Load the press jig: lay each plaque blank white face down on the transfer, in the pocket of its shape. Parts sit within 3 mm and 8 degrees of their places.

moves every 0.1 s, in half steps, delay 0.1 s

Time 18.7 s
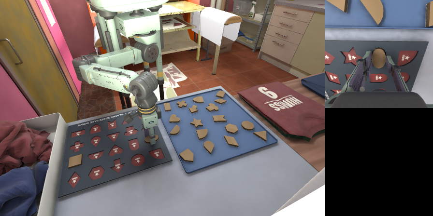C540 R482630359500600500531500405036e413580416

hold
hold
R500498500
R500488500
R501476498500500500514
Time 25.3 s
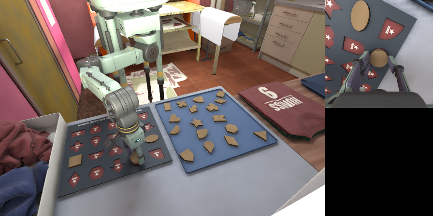C540 R470627335500600500564500423048e421579410

hold
hold
hold
R503500499
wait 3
R498506499
R498514499
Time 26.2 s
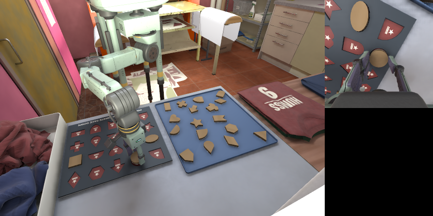C540 R471628335500600500564500423048e421579410

R498516499
R498514499
hold
hold
hold
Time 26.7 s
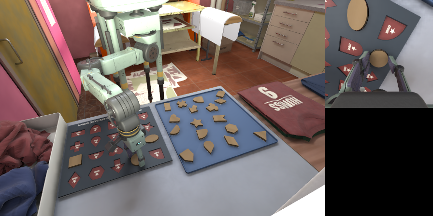C540 R470630335500600500564500423048e421581410

R500500500500500500510
R500500500500500500506
hold
hold
R500494500
R500482500
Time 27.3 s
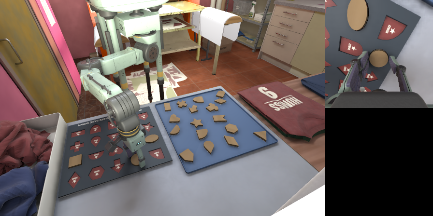C540 R470630335500600500564500423054e421581410

R504472500500500500506
R511472502
R531476503500502500500e518482490
R562478502500504500500e532480482
R588484505500504500500e548486471
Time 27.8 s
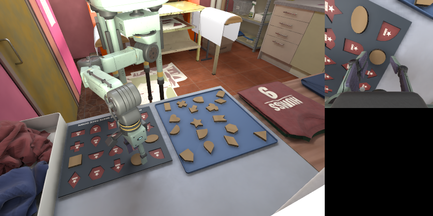C540 R475624335500600500563500422060e425576408

R606490506500504500500e561490465
R615496507500506500500e568494464
R615502507500506500500e572498466
R607508504500504500500e573502469
R596514504500504500500e563508477
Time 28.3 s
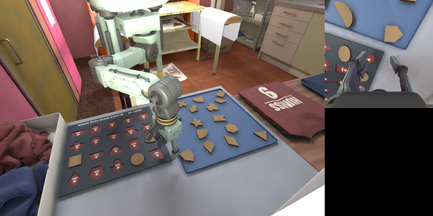C540 R506622337500600500559500419060e444575398

R570520505e547506484
R538524502499502497500
R517518499
hold
R500502500500500500500
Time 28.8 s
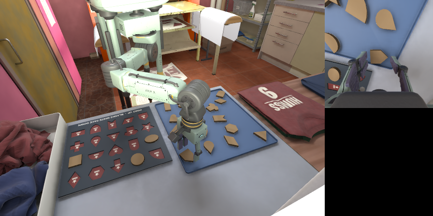C540 R519627338500600500558500418060e451577396

hold
hold
hold
R500512500
R500522500
R500522500
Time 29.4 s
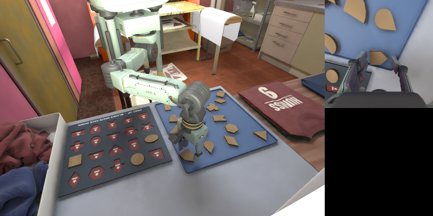C540 R519630338500600500558500418060e450579396

R500514500
R500506500
R500502500
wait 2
R500500500500500500486
hold
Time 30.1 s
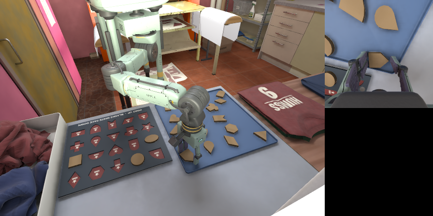C540 R519632338500600500557500418060e450580396

hold
hold
hold
hold
R500492500500500500493
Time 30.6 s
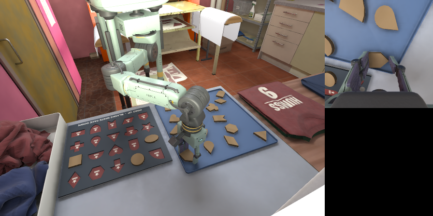C540 R519632338500600500557500418052e450580396

R500476500500500500504
R498468503
R491470511500502500500
R475474529500506500500e464482513
R454476556500508500500e433480525
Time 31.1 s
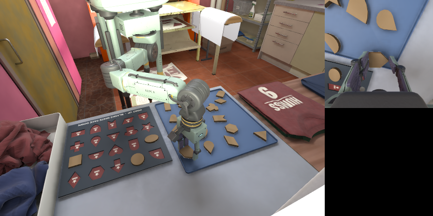C540 R517625339500600500556500417052e446576397

R432482581500512500500e406488539
R418488600502516501500e391498553
R412494606503516499500e392500563
R409498611504516500500e390498576
R410502609504516500500e401500582
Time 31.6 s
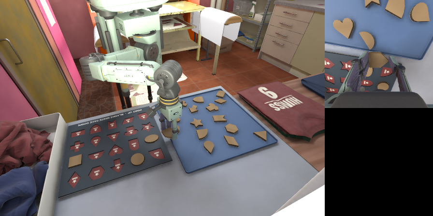C540 R497621364501600498546498411052e417574413

R410506609504516500500e405508590
R417510602502516501500e416516592
R426514591502514501500e429516590
R444520569504510500500e449516572
R468524541503506499500
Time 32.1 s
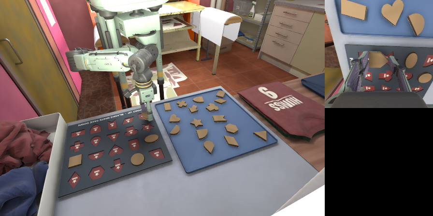C540 R475624391500600499533499405052e396578437

R487522518502502501500
hold
hold
R500500500
hold
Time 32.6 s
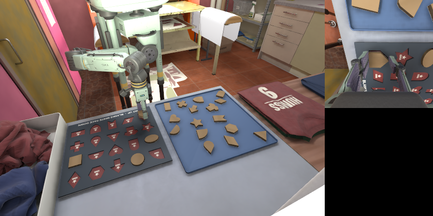C540 R472627395500600500531500405052e395579439

hold
R500506500
R499514502
R499516502
R500512500
R500506500
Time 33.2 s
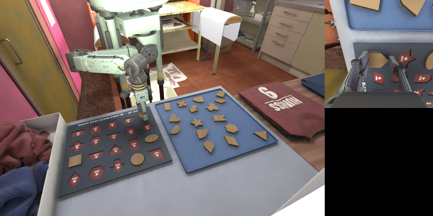C540 R472630395500600500531500405052e394581440

hold
hold
R500500500500500500510
R500500500500500500505
hold
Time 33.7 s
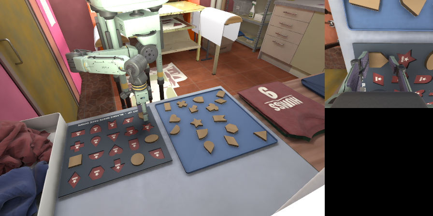C540 R472631395500600500531500405059e394581440

hold
R500498500
R500488500
R500476500500500500487
R506472501500498500500
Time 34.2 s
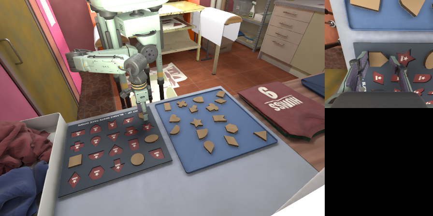C540 R472628395500600500531500405054e395580440

R519474507500496500500e510478487
R548478517500490500500e520474470
R577482528500484500500e537476447
R600488535500480500500e556476427
R614492539500478500500e573474415
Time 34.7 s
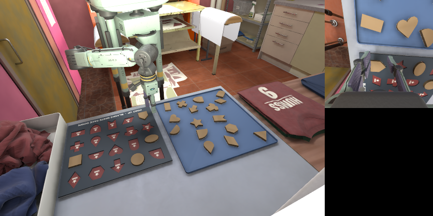C540 R488622400500600500542500409044e403574428

R618496541500476500500e585476414
R617498543501476498500e594480419
R618500544501476498500e606480422
R619500542501476498500e615480430
R616500540501476498500e618484441
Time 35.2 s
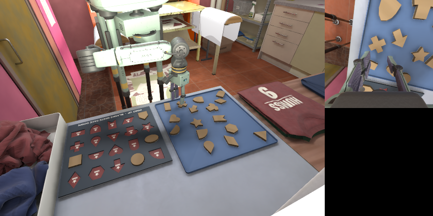C540 R520622412499600500561500421044e431567406

R617500543501476498500e624486449
R618500541501478498500e630488460
R619502542501476498500e635494470
R618504541499476497500e630494483
R616506540499476497500e626498492
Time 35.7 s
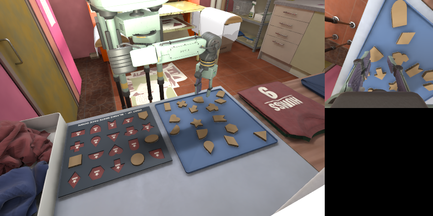C540 R553622424499600500578501437044e467564396

R605510536499480497500
R589516531499482497500
R559522519501488498500
R531522507501494498500
R511514502
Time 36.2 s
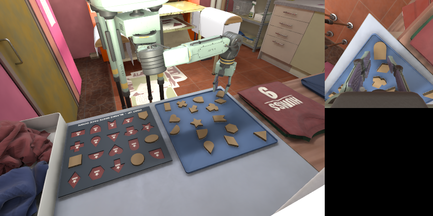C540 R573626431499600500586501448044e490567396

R501504498
hold
hold
hold
hold
R500514500e502498501
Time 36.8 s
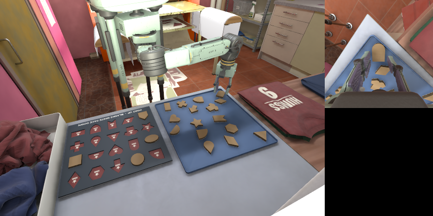C540 R573627431500600500586500448044e489567396

R499524502
R499522502
R500514500500500500486
R500508500
hold
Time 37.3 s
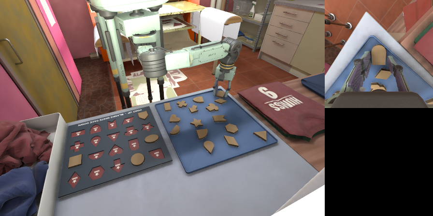C540 R573632431500600500586500448040e490569396

hold
hold
hold
R500496500
R500484500
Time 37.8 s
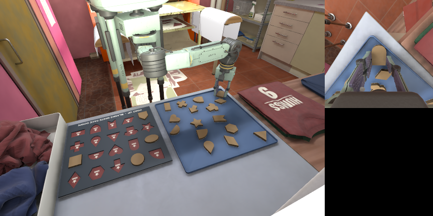C540 R573631431500600500586500448037e490569396

R498472499
R493468496500504500500
R484470488500510500500
R461476472500524500500e452480499
R435482456500540500500e424482498
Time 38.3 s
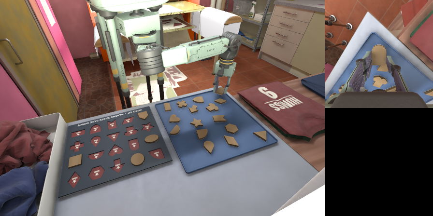C540 R569624428500600500580500440037e484565396

R416486442500550500500e398484501
R405490433502556501500e385486508
R398496429501562503500e381490514
R398500429499562502500e386494522
R401500433499560502500e391494530
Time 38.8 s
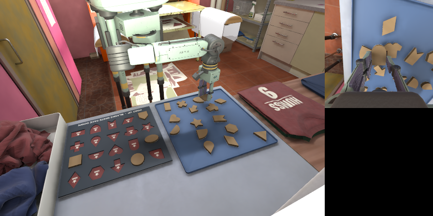C540 R542622410501600500538500407037e452562399

R401500433501560503500e398494536
R398500429502560501500e404496542
R400500430500560500500e411496546
R400500430499560502500e423496547
R398500429499560502500e431496547
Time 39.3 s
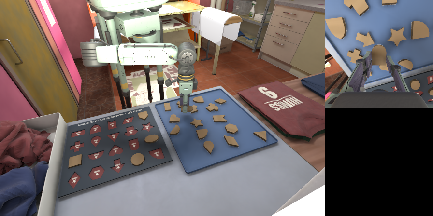C540 R514622391500600500480500402037e426561411

R402500431499560502500e440498545
R398500429499562502500e447498545
R402500431500560500500e457498540
R402500431500560500500e464496536
R400504430499560502500e472498530
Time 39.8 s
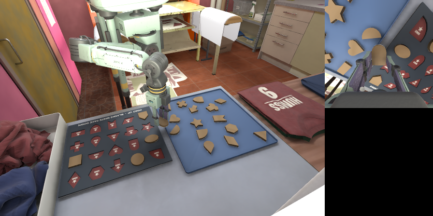C540 R486622371501600501429501430037e412561423

R405506433499558502500e479502523
R414512438499552502500e484506514
R426516448499544502500e490506508
R451522465499528502500e493508503
R479522485499512502500
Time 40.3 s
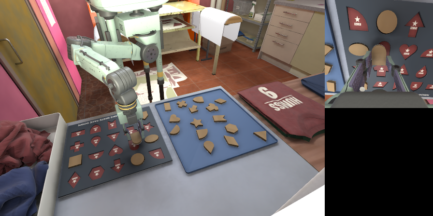C540 R465625356500600501406500467037e408563426

R494514494499506502500
hold
R500500500
hold
R500502500
R502508501
R502512501
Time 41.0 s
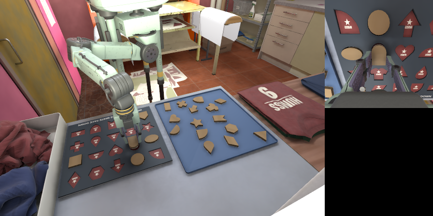C540 R464628355499600500405500469037e408564426

R500514500
R500512500
R500508500
R500502500498498499500
hold
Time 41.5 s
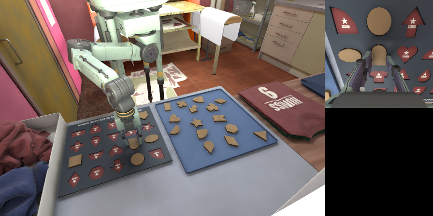C540 R464631356500600500405500469037e407565426

R500500500500500500500
R500500500500500500510
R500500500500500500505
hold
hold
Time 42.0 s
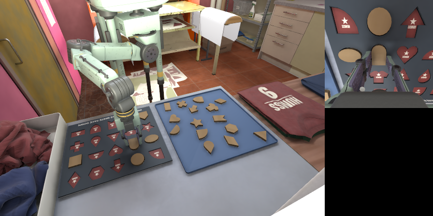C540 R464630356500600499405500469042e407565426

R500498500
R500488500
R502476501500500500521
R508472502
R519474507500502500500e511480497
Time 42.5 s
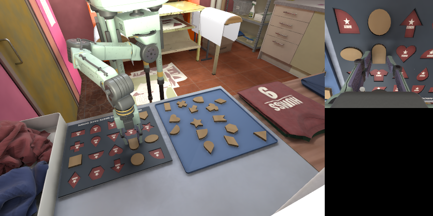C540 R464627356500600499405500469043e408564426

R551478517500506500500e521476489
R585480526500508500500e529484475
R610486534500510500500e538508457
R623492537502512501500e550508449
R628498540501514498500e561494450
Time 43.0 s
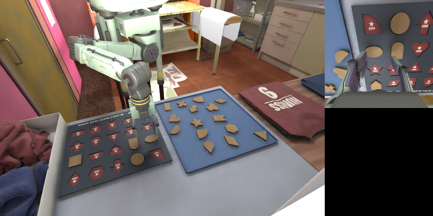C540 R485622362500600499403499476063e417561418

R631500542501514498500e569486453
R628500540500512500500e574510444
R628500540500512500500e579520443
R628500540501512498500e588508451
R628500540501512498500e597494460
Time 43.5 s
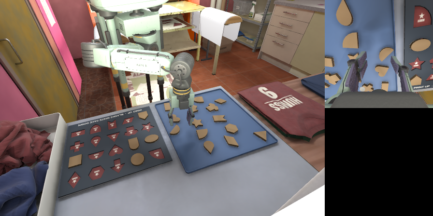C540 R520622373499600500401499488063e439562404

R630502540499512497500e605494466
R624506538498512499500e604494475
R612512535498512499500e599500480
R593516528499510497500e581506486
R561522519501506498500e555510491
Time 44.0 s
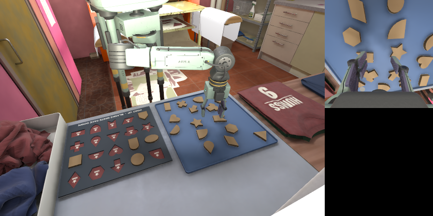C540 R554624384499600500400499499063e467561397

R528522508
R510516503
hold
hold
hold
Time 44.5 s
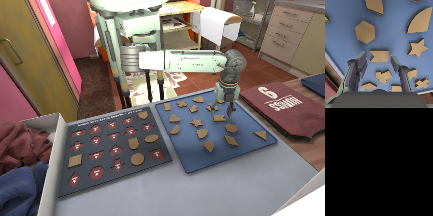C540 R560627386500600500400500501063e470563396

hold
hold
R501512498
R501522498
R500522500
R499514502500500500486
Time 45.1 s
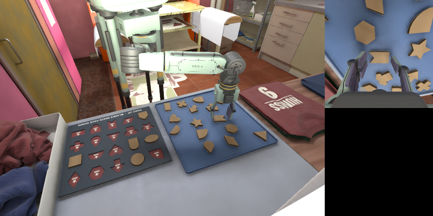C540 R560630386500600500400500501063e470565396

R500508500
hold
hold
hold
hold
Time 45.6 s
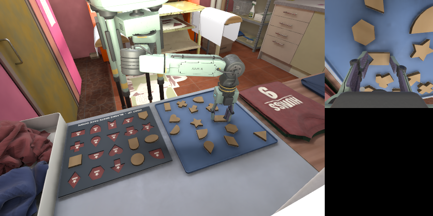C540 R560632386500600500400500501055e470565395

R500498500
R500486500
R498470499
R491466499500498500500
R478470501500492500500e480484506
R449476499500478500500e450484509
